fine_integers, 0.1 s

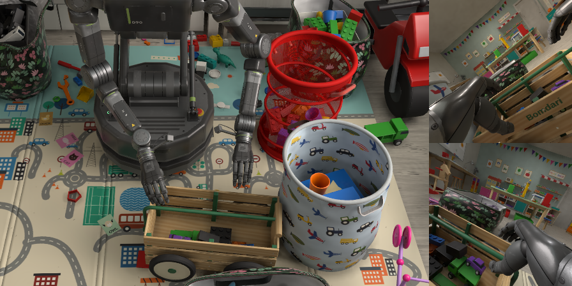R 557 51 319, 43 36 -82, 88 2 47, 59, tips 15 10 124, 21 84 126, 4 84 125, -12 85 122, -28 87 110. L 482 316 310, 59 -8 -80, -79 10 -60, 79, tips 15 0 125, 21 -94 126, 4 -94 125, -12 -95 122, -28 -96 107. Camera 1753 85 1969, -66 7 -75, 5 100 5
55699,5146,31918,19477,21800,8980,5949,1475,964,12447,2102,8394,12565,406,8434,12541,-1242,8505,12169,-2796,8701,10956,48216,31602,31015,-17455,19824,-6628,7909,1510,25,12455,2100,-9353,12559,404,-9415,12531,-1247,-9462,12154,-2812,-9575,10672

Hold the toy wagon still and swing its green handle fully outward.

56037,5135,31633,19365,21742,9095,5962,1468,935,12447,2098,8412,12565,404,8369,12537,-1245,8487,12168,-2799,8705,10955,48525,31571,30685,-17385,19759,-6727,7934,1525,56,12452,2098,-9370,12557,402,-9398,12530,-1251,-9445,12155,-2815,-9536,10623
